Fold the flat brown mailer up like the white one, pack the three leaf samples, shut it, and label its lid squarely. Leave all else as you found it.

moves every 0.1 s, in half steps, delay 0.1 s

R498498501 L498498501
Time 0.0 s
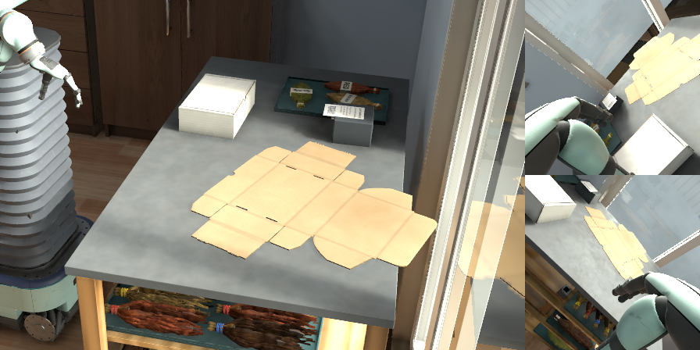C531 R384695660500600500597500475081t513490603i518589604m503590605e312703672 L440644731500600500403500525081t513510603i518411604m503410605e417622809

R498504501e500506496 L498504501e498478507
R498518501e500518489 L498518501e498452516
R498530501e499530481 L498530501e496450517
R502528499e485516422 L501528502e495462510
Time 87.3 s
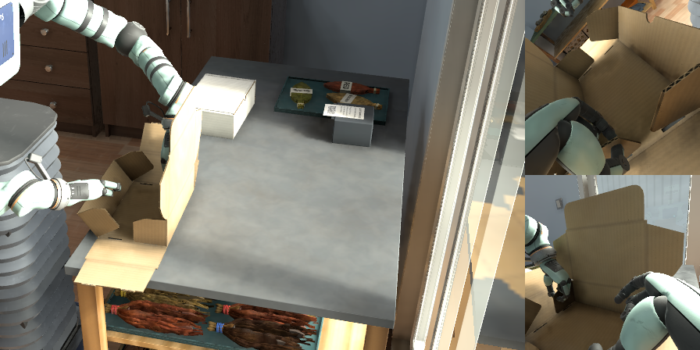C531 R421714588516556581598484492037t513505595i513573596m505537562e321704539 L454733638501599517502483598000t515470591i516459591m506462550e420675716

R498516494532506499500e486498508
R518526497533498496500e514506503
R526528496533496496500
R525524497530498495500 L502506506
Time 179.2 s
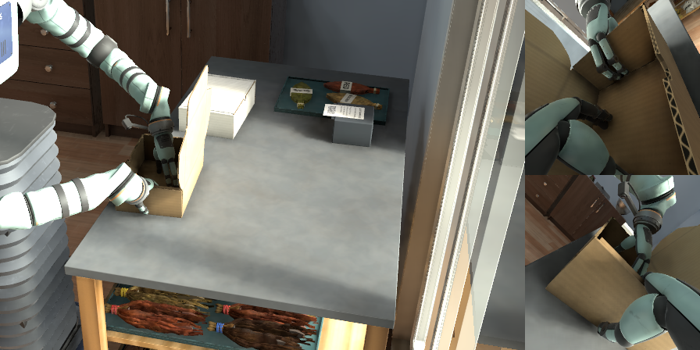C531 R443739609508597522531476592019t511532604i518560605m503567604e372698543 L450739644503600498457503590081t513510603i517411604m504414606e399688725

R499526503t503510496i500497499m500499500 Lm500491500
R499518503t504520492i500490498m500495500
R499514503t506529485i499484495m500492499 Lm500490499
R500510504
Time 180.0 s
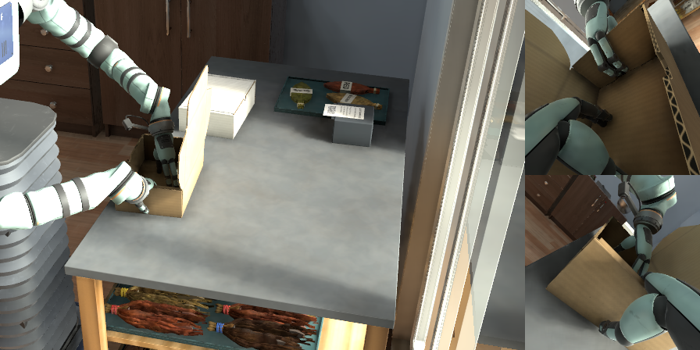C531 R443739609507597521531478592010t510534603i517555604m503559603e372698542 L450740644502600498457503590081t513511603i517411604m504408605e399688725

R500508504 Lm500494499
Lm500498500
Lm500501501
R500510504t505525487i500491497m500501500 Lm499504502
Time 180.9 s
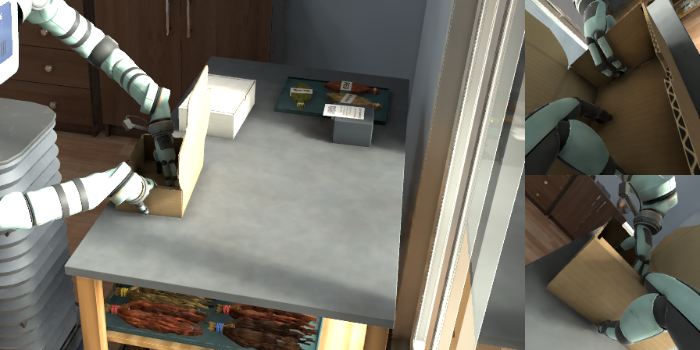C531 R443739609508597522531477592012t511534604i518555604m503563604e372698543 L450740644501600499457501590081t512512603i517411604m503402604e400688725

Rt503509497m500502500 Lt500496501m500513503
Rt503509497i500501500 Lm501515503
Rt502508497i500501500 Lt501496501m501516503
Ri500501500 Lt501495501m501518503
Rt502508498m500501501 Lm501519503
Ri500501500 Lt501494502m501519503
Rt502508498 Lt501493503m501519503
Lt501492503m501518503
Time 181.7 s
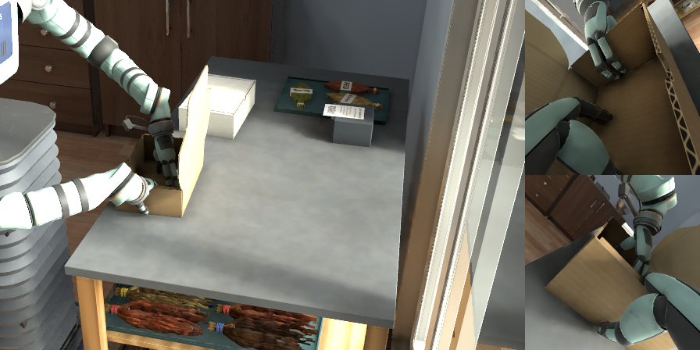C531 R443739609508597522531476592017t511533604i518558604m503566605e372698543 L450740644502600499457502590081t512511603i518411604m503407604e400688725

Lt502492502m501518503
Rt502507498
R503502501500500500500t503512496i500497500m500498500
R501508502498500501500t504523490i500490498m500494499
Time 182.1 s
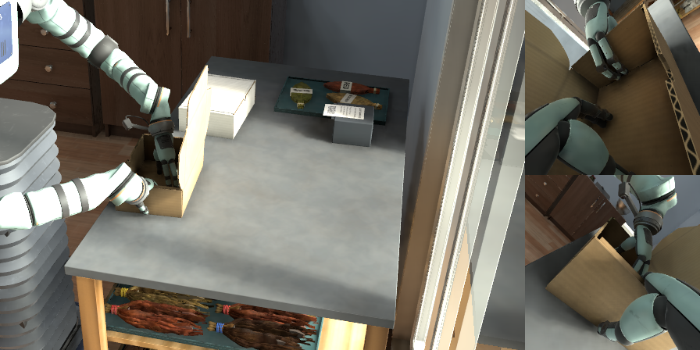C531 R443739609508597522531476592017t511533604i518558604m503566605e372698543 L450740644502600498457502590081t513508604i518411604m503412605e400688725

R499514503t506532482i499482494m501490497 Lt501495501
R496514500t506532481 Lm501512502
Rt506533481i499483493m500494498 Lt500496501
Ri500483494m500497500 Lm501511503
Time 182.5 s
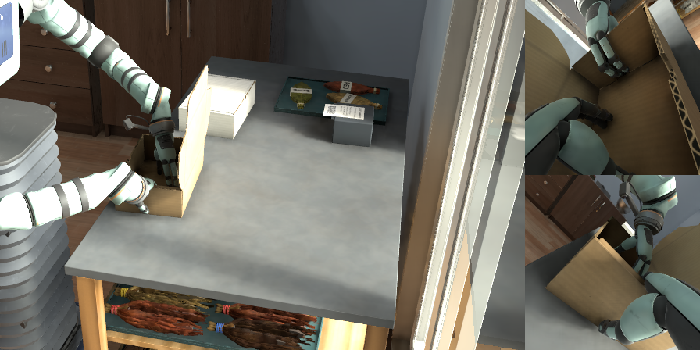C531 R443739609508597521531477592009t511535604i517555604m504559603e372698542 L451740644502600498457502590081t514508604i518411604m504413605e400688725

R498514501500498500500i500484494m500496499 Lm501510503
hold
Lt499497500m501509502
Lt499498500
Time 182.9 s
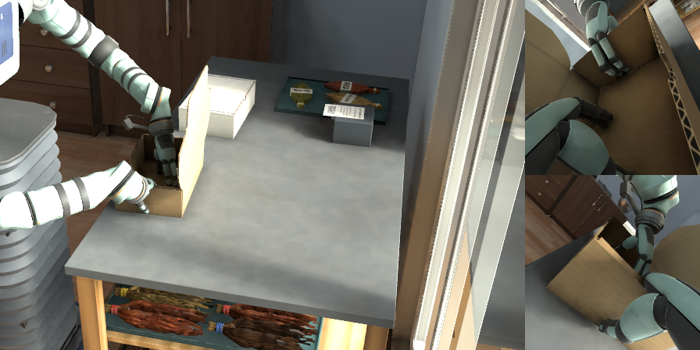C531 R443739609507598520531478593008t511535604i517554604m504558603e372698542 L451740644502600498457503590081t514507604i518411604m504413606e399688725

Lm500508502
Lt499498500
Lt499498499m500507502
hold
Lm501506502
Lt499499500
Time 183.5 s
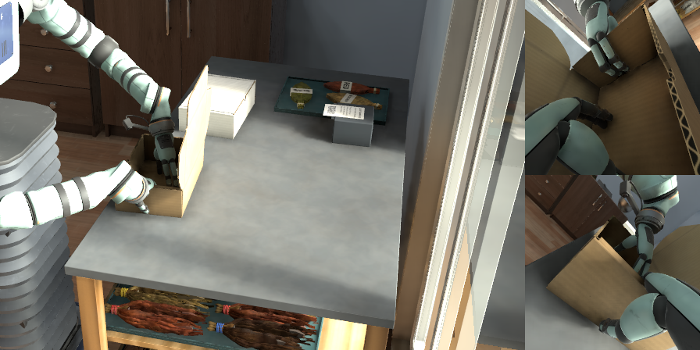C531 R443739609507598520531479593007t511536604i517553604m504558603e372698542 L451740644502600498457503590081t513507603i518411604m503413606e399688725

hold
Lm501505502
hold
Lm501504501
hold
Lm501503501
hold
R498518501t506530483i500487495m500498499 Lm500502502
R498526501t506528485i500488496m500499500
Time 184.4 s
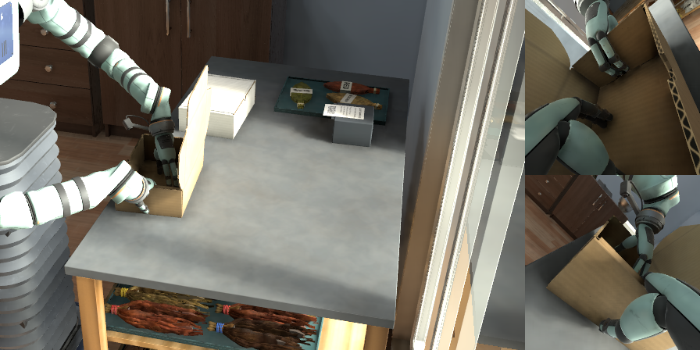C531 R443739609507598520531479593007t511536604i517553604m504558603e372698542 L451740644502600498457502590081t513506603i518411604m504412605e400688725

R498530501t505527486i500489496
R498530501t505526487i499490497 Lm501502502
Rt505525488i499491497m500499500 Lm501502502
R498532501m500500499
Rt505525488 Lm501501501
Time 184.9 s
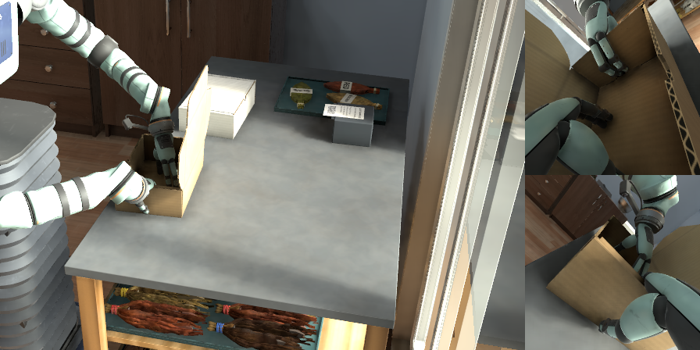C531 R443739609508598521531478592008t511535604i517553604m504558603e372698542 L450740644502600498457502590081t513506603i518411604m503412606e400688725

Rm500501500
R498530501 Lt501500500m502501501
hold
Lm502500501
hold
Rt505524488i500492497m500499500
hold
hold
Lm502500501
hold
Lt501501500m502499501
hold
hold
hold
hold
Lt501501500m501498501
hold
hold
Lt502501500
hold
hold
Lm501497501
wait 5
Lm501497501
hold
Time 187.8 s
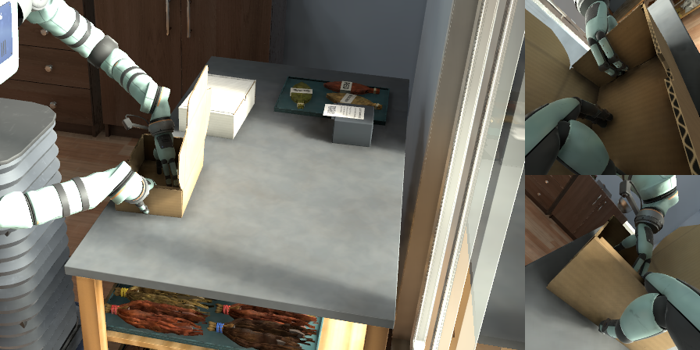C531 R443739609508598521531478593008t511535604i517554603m504558603e372698542 L450740644502600498457502590081t514506603i518411604m503411606e400688725

hold
Lt501500500
Lt500501500
Lt500501500
Lt499500500m501496500
hold
hold
hold
hold
hold
hold
hold
hold
hold
hold
Lm502496500
hold
hold
Lt499500500
hold
hold
hold
hold
hold
hold
Lt498500500
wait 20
Lt497500500
R498532501t504520492i500494499m500501501
Rt504517494i500497500m500502501
R497534499t503514495i500498500m500503501
Rt503513495i500499500m500503500
R497536499t503512495
Rt503511496i500499500m500502500
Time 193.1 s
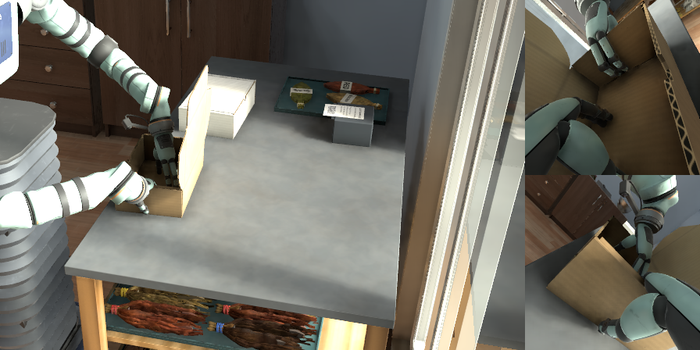C531 R443739609508597521531478592011t511534604i517554604m504562604e372698542 L450740644502600499457502590081t513505603i518411604m503410605e400688725

Ri501500500
Rt503510497
hold
hold
Rt503510497i499500500
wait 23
Lm502497501
hold
hold
hold
Lm502497500
hold
Lt499500500
hold
hold
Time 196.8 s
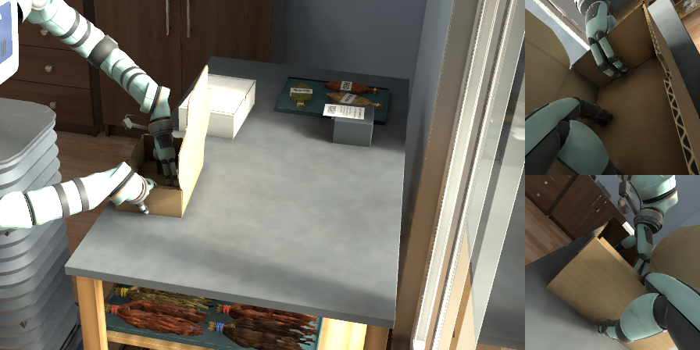C531 R443739609508597521531477592013t511534605i517556604m504563604e372698542 L450740644502600499457502590081t512506603i518411604m503410605e400688725

hold
Lt500500499
Lt501500500
hold
R499530498t504519492i500493498m500497500
R499522496t506530484i500486495m500493498
R497514497t507533481i500484494m500492498
R497508497
R499506498
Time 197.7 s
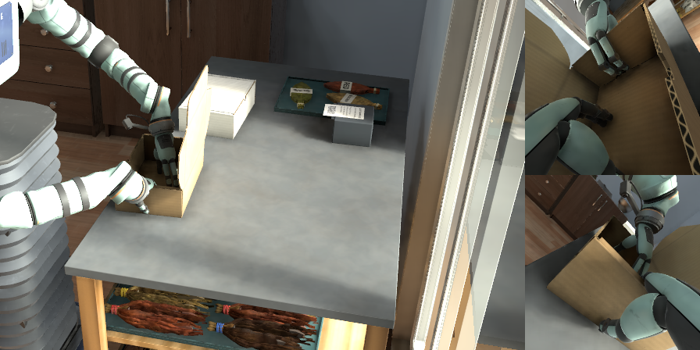C531 R443739609507598520531479593007t511536604i518554604m504558603e372698542 L450740644502600499457502590081t513506603i518411604m504410605e400688725

R497506499 Lm500497501
R497506499
hold
hold
Lm500497501
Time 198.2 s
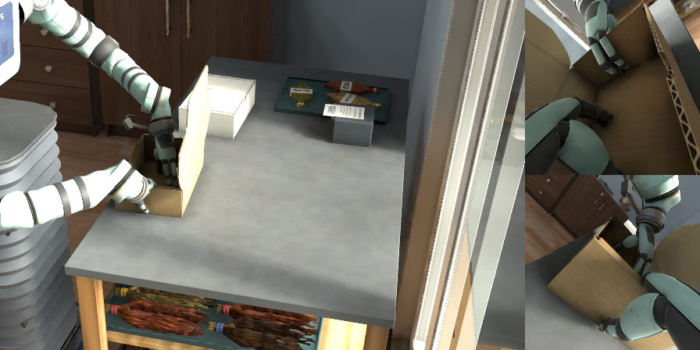C531 R443739609507598519531480593005t511536604i518552603m504556603e372698542 L450740644502600498457502590081t513507603i518411604m504411605e400688725

Lm499496501
hold
hold
hold
hold
Lm499496500
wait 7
Lm499495500
hold
hold
hold
hold
Lm498495500
hold
hold
hold
hold
Lt501500500
hold
hold
hold
hold
hold
hold
Rt506532481
hold
Lm499494501
hold
hold
R497508499t506529483i499489496m500499500 Lt501500500m499494500
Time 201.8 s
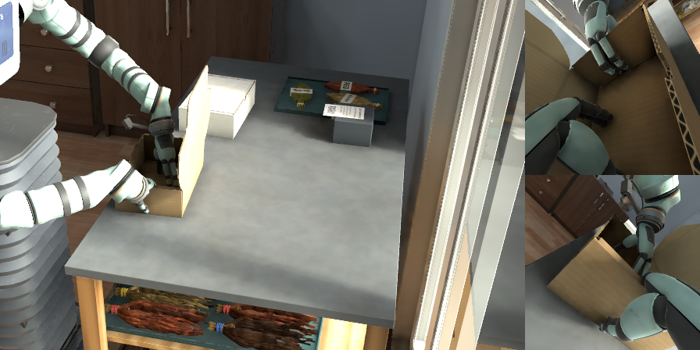C531 R443739609507598519531480593005t511537604i518552603m504556603e373698542 L450740644502600498458502591081t513506603i518411604m503411606e399688725

R499512498t506526486i499491497m500501501
R499514498t505524488i499493498m500502501
R497516499t505523489i499494498
R497520499t504521489i500495498 Lt502500500
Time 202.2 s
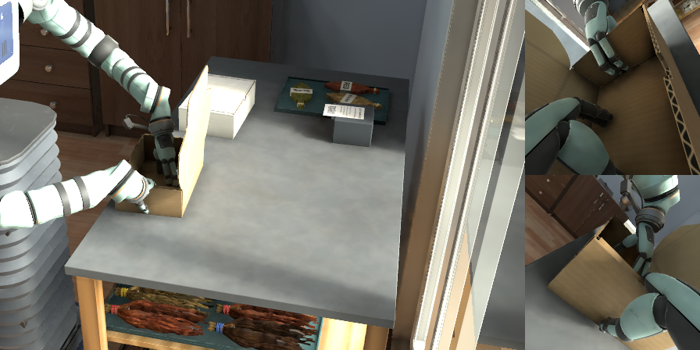C531 R443739609507598519531480593006t511536604i518552604m504557604e373698542 L450740644502600498458503591081t513506603i518411604m503410606e399688725

R499522498t505520490m500501500 Lm499494499
R499524498t505520491
R499524498t504519492i500496499
hold
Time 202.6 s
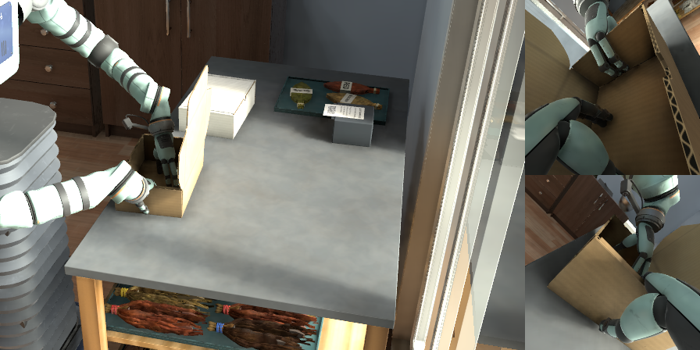C531 R443739609507598520531479593007t511536604i518552603m504559604e373698542 L450740644502600499458502591081t513506603i518411604m503409605e400688725

Lm500498500
Rt504519492m500501500 Lm500500501
Lm500502501
Lm500503501
Lm500504501
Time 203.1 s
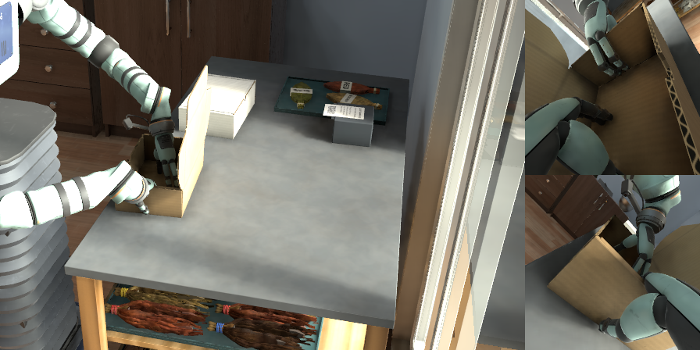C531 R443739609508598520531479593008t511536604i518552604m504560604e373698542 L450740644501600499458501591081t513507603i518411604m503405604e400688725

Lt503500500m501505502
Lm501506502
hold
Lm501507502
Li499500500m500508502
Lm500509503
Lm501510503
hold
Lm501511503
Lm501512503
Lm501513503
hold
Lm501514502
R497524499 Lm501515502
Lt502498500
Lt502498500m501516502
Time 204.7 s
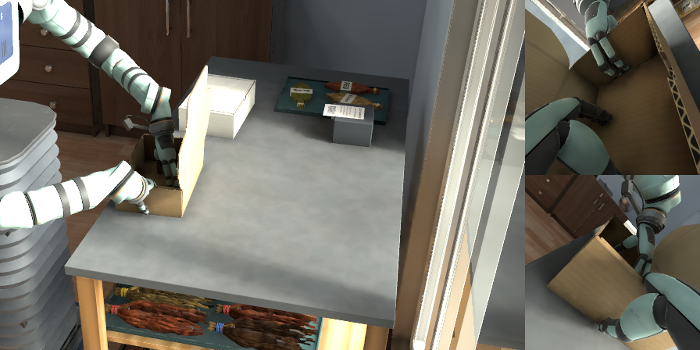C531 R443739609508598520531479593008t511536604i518552604m504560604e372698542 L451740644502600499458502591081t514508602i517411604m503407604e400688725

hold
Lm501517502
Lm501517503
Lt501498501m501517503
hold
Lm501515502
Lt500499500
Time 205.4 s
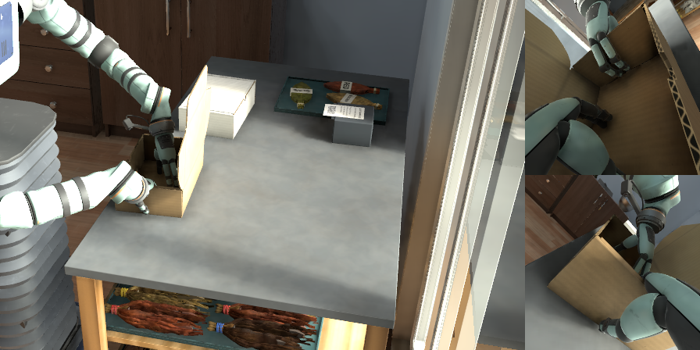C531 R443739609508598520531479593008t511536604i518552604m504560604e372698542 L451740644502600498457503590081t514507603i517411604m503413605e400688725

Lm501511502
Lm501510502
Lm501509502
Lm501508502
Lt500499500
Lm501507503
Lt499499500m501506503
hold
Lt499501501m502505502
Lt499503501
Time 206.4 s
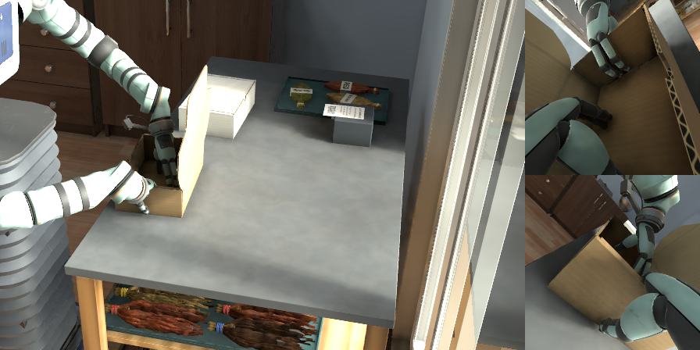C531 R443739609508598520531479593008t511536604i518552604m504560604e372698542 L450740644502600497457503590081t513507602i517411604m503414606e399688725

Lm502504502
Lm502503502
Lt499500500m502502502
Lt500499500
Lm501501501
hold
Lm501500501
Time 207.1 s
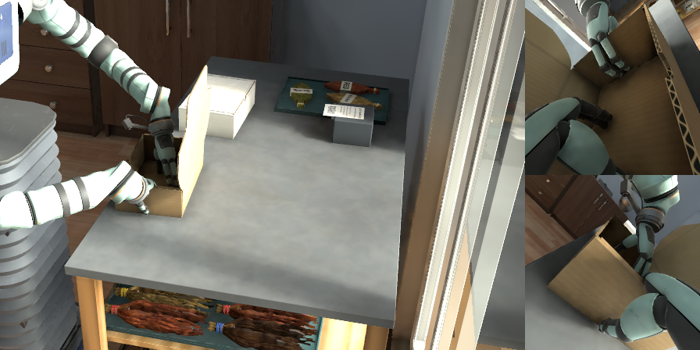C531 R443739609508598520531479593008t511536604i518552604m504560604e372698542 L450740644502600498457503590081t513508603i517411604m503413606e399688725

Lt500500499
Lm502500501
Lm502499501
Lt501499500
Lt501497500m502499501
Lt501497501m502498501
hold
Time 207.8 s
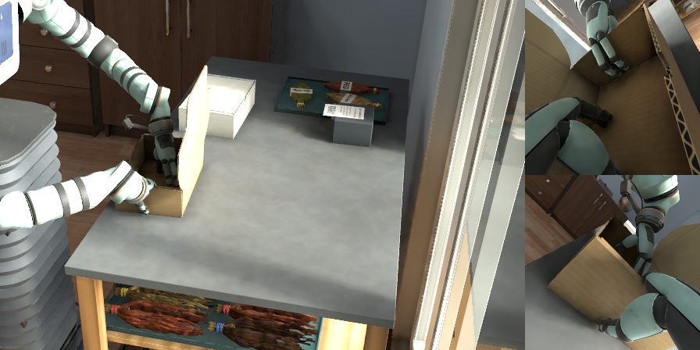C531 R443739609508598520531479593008t511536604i518552604m504560604e372698542 L450740644502600498457503590081t513508603i517411604m504412605e399688725

hold
Lm501498501
Lm501497501
hold
hold
Lm501496501
hold
hold
hold
Lm501495501
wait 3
Lt501499500
Lm501494500
hold
hold
Lm501494499
hold
Rt504517493i499497499
R496516500499500503500t502508498i500499500 Lm501493500
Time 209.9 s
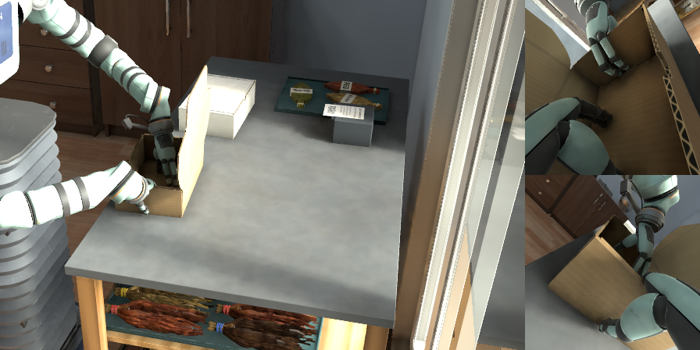C531 R443739609507598520531479593008t511536604i518552604m504560604e372698542 L450740645502600498457502590081t513507603i517411604m503411605e399688725

R493504503493500505500t500499500i500501500
R493488505493498505500m500501500
R495472504t501498500i500501500m500502500
R497452499507500497500t501499500i500502500m500503500
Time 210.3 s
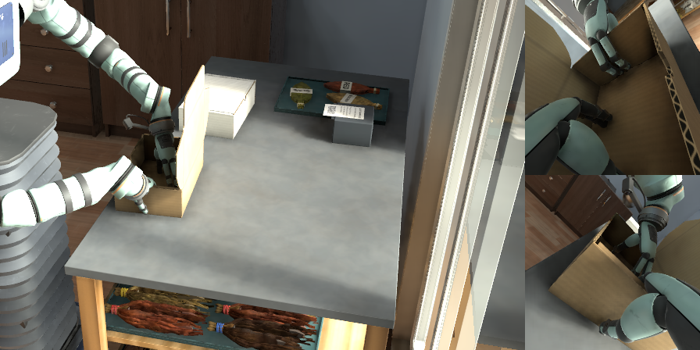C531 R442738609504599515532484594011t509533605i518554604m504560604e374697541 L451740644502600498457502590081t514508603i517411604m504412605e399688725

R497438493515500494500t501498499i500504500m500505500 Lm500492500
R496434491519500493500t502484499i500512501m500510501
R496434491521500494500t502477499i500517501m500515501 Lm500491499
R500438483526498494500t502476500i500519501m500517501e481500484
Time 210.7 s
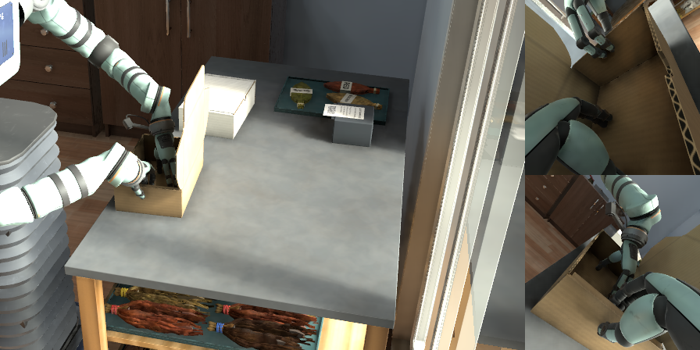C531 R441726609508597523531475592020t511529604i518558604m504566604e373695537 L451740644502600498457502590081t514507603i517411604m504411605e399688725

R503446473531496492500i500512500m500510500
R503452469535494491500i500504500m500503500 Lt500498500
R504452466537494490500i500499500m500498500 Lm499498501
R505452468537494490500i500497500m500497500 Lm499501501
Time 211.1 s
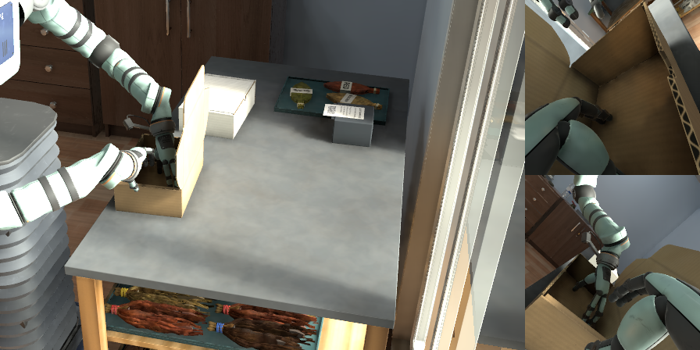C531 R441713604513589544526454585059t512507604i518576605m503581605e368695533 L451740644501600499457501590081t514508603i517411604m504404604e400688725

R505454468535494491500m500496500 Lm499503502
R505454468535494491500m500496500 Li501500500m499504502
R504454471535494491500m500495500 Lt499497500m499506502
R503466480525496493500 Lm499507502
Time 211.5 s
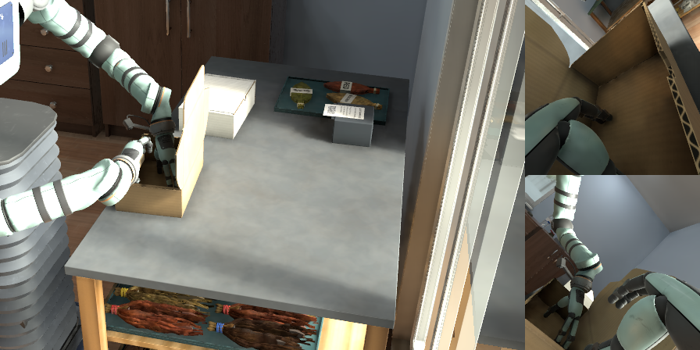C531 R442702598516573567518431570057t513505604i518573605m503576605e365697533 L451740644501600499457501590081t513509602i517411604m504403604e400688725

R501486491512500498500 Lm499508502
Lm500510503
R501500502500500500500 Lm500510503
Lt500498501m500511503
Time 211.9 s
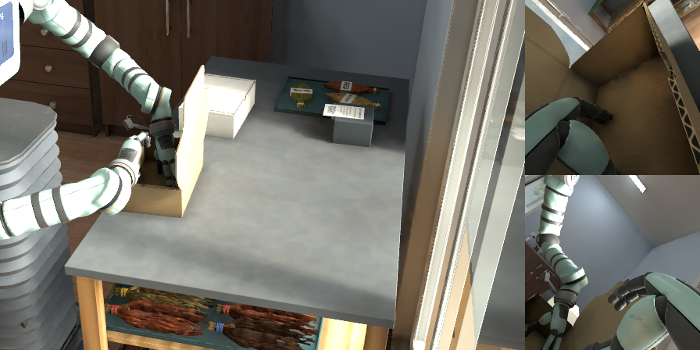C531 R443697595518564575515423562055t513505604i518573605m504573605e364697533 L451740644501600499458501591081t513508602i518411604m503404604e400688725

Lm500512503
R500498500 Lm500513503
Lm500514503
Lm500515502
hold
Lm500516502
Lm500517502
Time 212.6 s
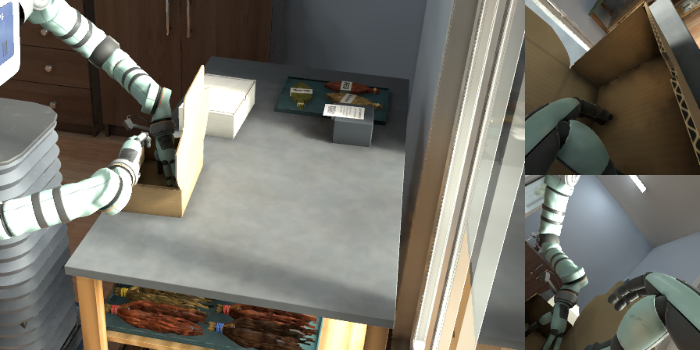C531 R443697595518564575515423562055t513505604i518573605m504573605e364697533 L451740643501600499457502591081t513509602i518411604m503406604e400688724

Lm500518503
hold
Lm500517503
hold
hold
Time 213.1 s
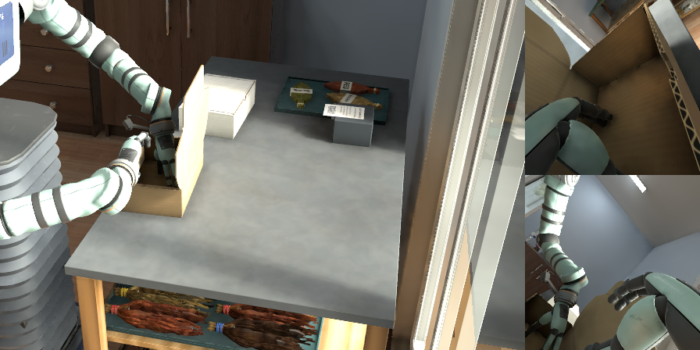C531 R443697596518564575515423562055t513505604i518573605m504573605e364697533 L451740644502600498458502591081t513509603i518411604m504411605e400688725

hold
hold
Lt501498500m499510503
Lm499508503
Lm499506503
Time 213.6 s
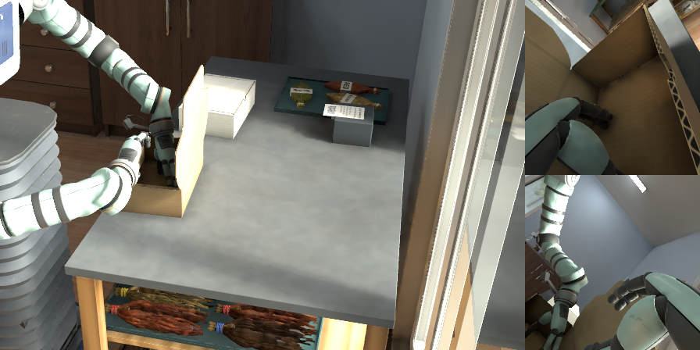C531 R443697596518564575515423562055t513505604i518573605m504573605e364697534 L451740643502600498458503591081t513507603i518411604m504417605e399688725

Lm498504503
Lm498503502
Lm498502502
Lm498501502
Lm498499502
Lt501500500m498498502
Lm498497502
Lm498496501
Lt501500500m498495501
Lm498495501
Lm498494501
Lm498493500
Lm498492500
Lm498491500
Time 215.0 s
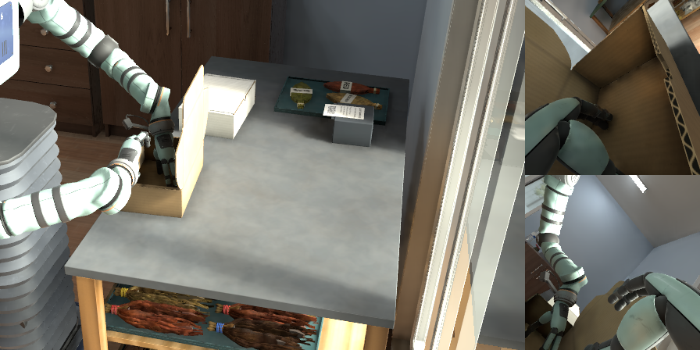C531 R442697596518564575515423562055t513505604i518573605m504573605e364697534 L450740644502600498458503591080t513506603i518411604m504415606e399688725

Lm497490500
hold
Lm497489499
Lm497488499
hold
Lm498492499
hold
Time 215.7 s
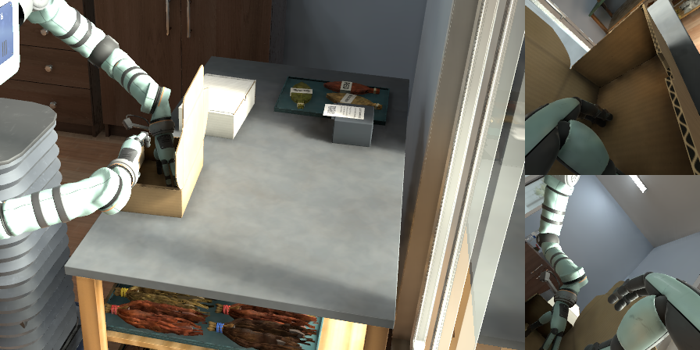C531 R443697596518564575515423562055t513505604i518573605m504573605e364697534 L450740644501600499458502591081t514506602i518411604m502407605e400688725

Lm500498500
R503496501503500501500 Lm500501501
R518488502512504510500 Li499500500m501503501
R534478500522508517500 Lt499499500m501505501
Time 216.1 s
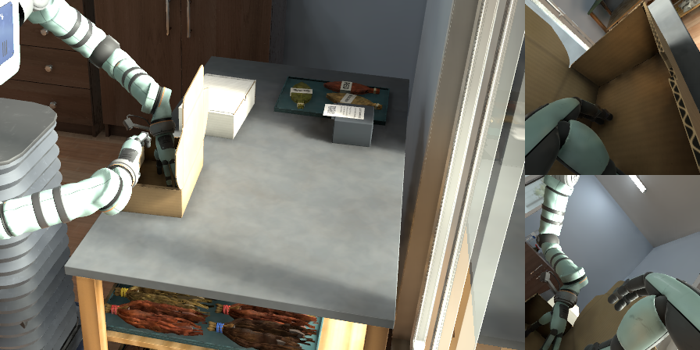C531 R443697596518563575515423561055t513505604i518573605m504573605e365697534 L451740644501600500457501590081t514507602i518411604m502402604e400688725

R540474500525510520500 Lm501506502
R541474501526510522500 Lm501508502
R539474502526510522500 Lm502509502
R539474502528512522500 Lt498499500m502511502
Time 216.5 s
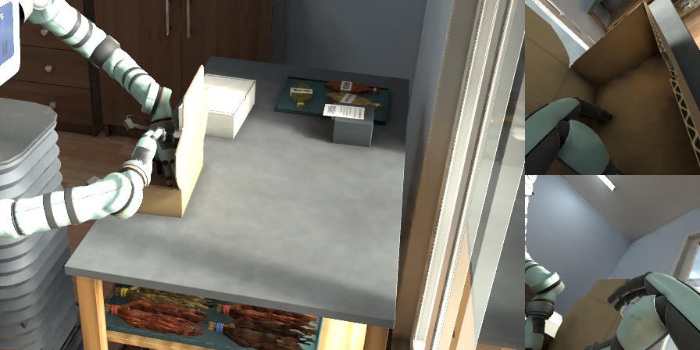C531 R451692596514551585531416545055t513505604i518573605m504573605e369697537 L451740644501600500457501590081t515507602i518411604m502403604e400688724

R539474502528512522500 Lm502512503
R538474505526510522500 Lm502513503
R536476510524510519500 Lm502514504
R532480518521510516500 Lt497498501m502516504
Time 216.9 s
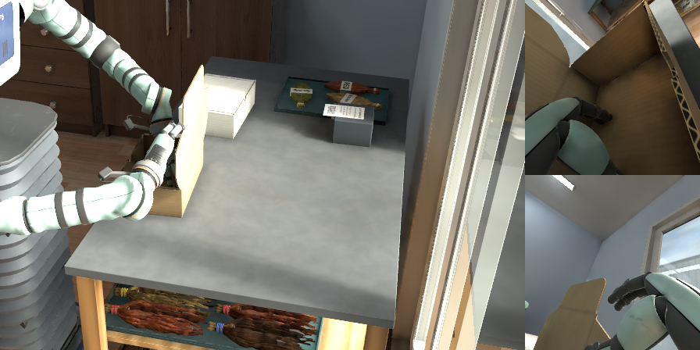C531 R460686596513535593548416525055t513505604i518573605m504573605e373697542 L451740644501600500457501590081t514508602i518411604m502403603e400688724

R524486536514506510500 Lm502517504
R516492554507502502500 Lt497498500m503518503
R512496564 Lm503519503
R508498565500500496500 Lt496497500m503520503
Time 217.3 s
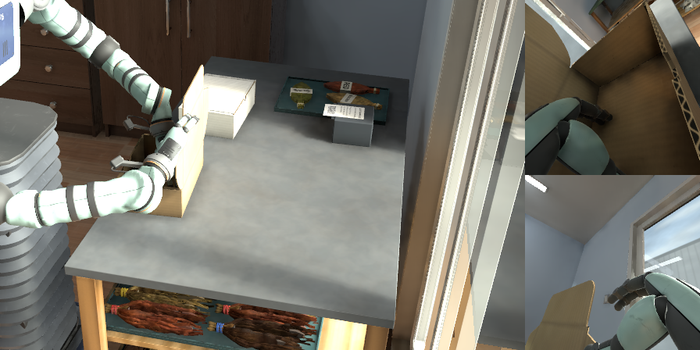C531 R466683604515525596555417513055t513505604i518573605m504573605e377698549 L451740643501600499457501590081t514509602i517411604m502405604e400688724

R503498546501498485500 Lm502520503
R500500522499494475500
R497500510497494471500 Lm501518502
R497500508500494472500
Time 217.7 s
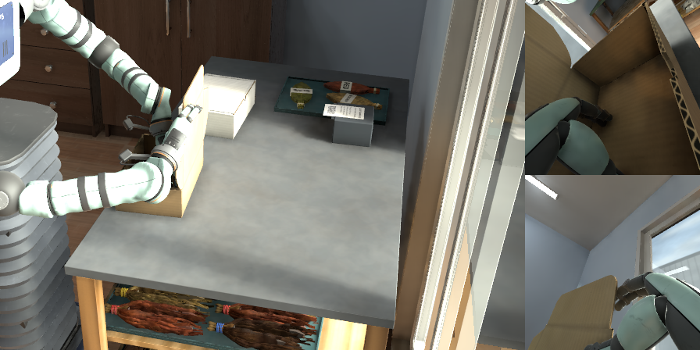C531 R467683614516523596545412514055t513505604i518573605m504573605e380697557 L451740644502600498457502590081t513508602i517411604m504410605e400688725

R497500508500492472500
R497500508497492471500 Lm501512502
R494502507496496467500 Lm501510503
R490502506495500464500t498501500 Lm501508503
